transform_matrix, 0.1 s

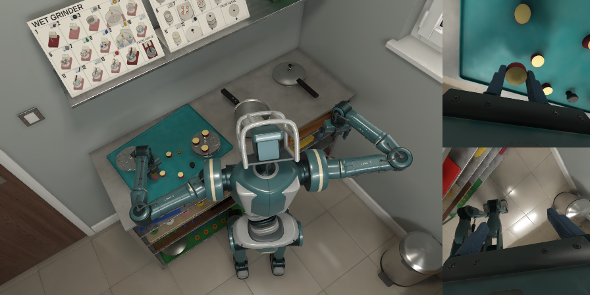R 275 -367 194, 0 0 -100, 0 -100 0, 110. L 225 529 86, 0 0 -100, 67 -74 0, 37. Base. Camera -614 140 1498, 57 2 -82, -7 -100 -7
right matrix: 1.000 -0.001 0.000 0.275 -0.001 -1.000 0.000 -0.367 0.000 0.000 -1.000 0.194; gripper: 0.110
left matrix: 0.738 0.675 -0.002 0.225 0.675 -0.738 0.000 0.529 -0.002 -0.002 -1.000 0.086; gripper: 0.037
base: 0.000 0.000 0.000

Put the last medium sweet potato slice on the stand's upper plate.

left matrix: 0.738 0.675 -0.002 0.252 0.675 -0.738 -0.004 0.485 -0.004 0.001 -1.000 0.105; gripper: 0.035
